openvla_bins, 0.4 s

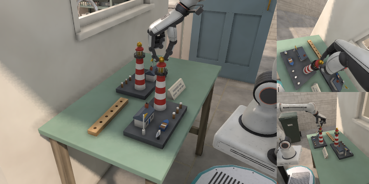R 98 -149 988, 4 86 50, -100 5 -1, 7, tips 17 47 176, 25 87 178, 9 63 99, -14 59 88, -31 58 79. Base. Camera 666, -2 -86 -51

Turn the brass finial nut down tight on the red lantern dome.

128 128 128 128 128 128 25 127 118 130 127 138 130 128 128 128 128 128 128 128 128 128 128 128 128
